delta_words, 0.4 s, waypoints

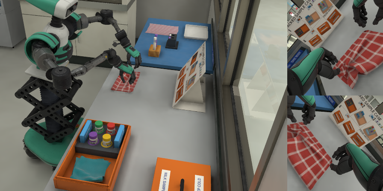R -61 942 1580, 0 100 0, 98 0 19, 20, tips 15 29 124, 21 64 125, 4 64 125, -13 65 122, -27 67 110. L -30 946 1783, 1 100 0, -87 1 48, 20, tips 15 -29 124, 21 -64 125, 4 -65 125, -13 -65 122, -27 -67 109. Base. Camera 1014, 2 55 83, 100 -4 0

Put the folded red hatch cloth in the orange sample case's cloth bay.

R up 12 tipaway 0 open 1t500500500i500500500m500500500r501499500l500500500 L up 11 tipaway 0 open 1t500500500i500500500m500500500r500500500l499500501
